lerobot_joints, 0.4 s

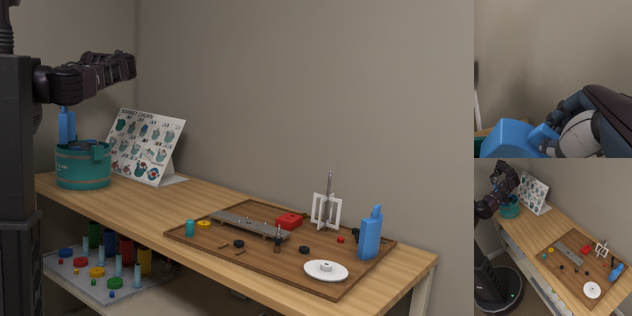R joints 101 26 -99 68 128 -64 -47, 565 -18 305, -4 1 -100, 13 99 1, 7, tips 11 29 105, 19 49 105, 4 48 105, -9 36 47, -18 35 43. Torso joints 739. Base. Camera -1237 -527 547, 97 -9 -22, -8 -99 7
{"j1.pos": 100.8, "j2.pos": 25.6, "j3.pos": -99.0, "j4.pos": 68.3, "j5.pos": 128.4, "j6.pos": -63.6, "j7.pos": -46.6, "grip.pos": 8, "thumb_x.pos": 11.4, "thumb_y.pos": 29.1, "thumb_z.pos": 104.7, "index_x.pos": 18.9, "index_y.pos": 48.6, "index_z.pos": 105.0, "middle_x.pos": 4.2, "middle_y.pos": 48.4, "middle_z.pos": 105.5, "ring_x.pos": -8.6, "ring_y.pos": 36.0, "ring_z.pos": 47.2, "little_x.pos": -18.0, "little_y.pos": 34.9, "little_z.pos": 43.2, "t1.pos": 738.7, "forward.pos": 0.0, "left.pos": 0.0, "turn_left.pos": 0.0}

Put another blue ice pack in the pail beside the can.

{"j1.pos": 96.5, "j2.pos": 25.5, "j3.pos": -100.4, "j4.pos": 68.7, "j5.pos": 127.3, "j6.pos": -59.8, "j7.pos": -48.4, "grip.pos": 0, "thumb_x.pos": 13.7, "thumb_y.pos": 49.8, "thumb_z.pos": 96.2, "index_x.pos": 17.6, "index_y.pos": 39.2, "index_z.pos": 101.1, "middle_x.pos": 4.2, "middle_y.pos": 37.6, "middle_z.pos": 99.8, "ring_x.pos": -8.9, "ring_y.pos": 35.5, "ring_z.pos": 46.6, "little_x.pos": -17.6, "little_y.pos": 34.8, "little_z.pos": 43.3, "t1.pos": 738.3, "forward.pos": -0.1, "left.pos": -0.1, "turn_left.pos": 0.0}
